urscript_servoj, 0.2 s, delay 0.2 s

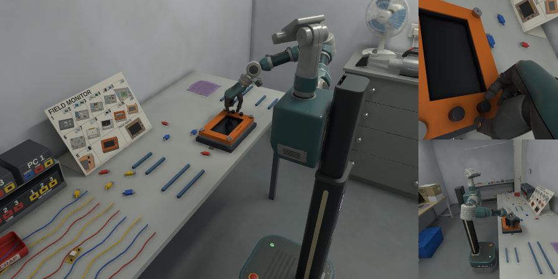R joints -32 105 16 116 113 -36 -30, 451 -266 869, 0 0 -100, 65 76 -1, 15, tips 15 26 124, 15 68 125, 6 44 75, -10 40 66, -21 39 60. Torso joints 604. Base. Camera -233 1048 1715, 44 -70 -57, -85 -52 -2
servoj([-0.5579, 1.8401, 0.2876, 2.0238, 1.9784, -0.6270, -0.5230])
rq_move(215)
set_thumb([0.015, 0.026, 0.124])
set_index([0.015, 0.068, 0.125])
set_middle([0.006, 0.044, 0.075])
set_ring([-0.010, 0.040, 0.066])
set_little([-0.021, 0.039, 0.060])
set_torso([0.604])
set_base([0.000, 0.000, 0.0000])

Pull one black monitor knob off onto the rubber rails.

servoj([-0.5616, 1.8417, 0.2887, 2.0229, 1.9795, -0.6242, -0.5244])
rq_move(242)
set_thumb([0.015, 0.033, 0.124])
set_index([0.015, 0.061, 0.125])
set_middle([0.007, 0.044, 0.075])
set_ring([-0.010, 0.041, 0.066])
